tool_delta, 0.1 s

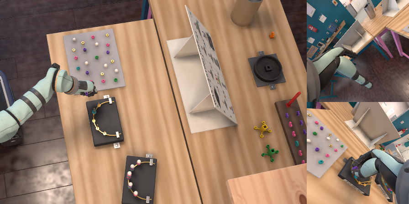R -83 1762 746, 0 100 1, 98 0 17, 4, tips 12 31 104, 20 47 105, 5 48 105. L -310 1559 1346, 0 100 0, -94 0 -34, 81, tips 13 10 103, 18 -89 104, 3 -90 105. Base. Camera 1874, 9 92 38, 100 -9 0

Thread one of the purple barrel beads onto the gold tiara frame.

R456507482500500500496t501508497i499495498m500496498 L500500500 B500500500
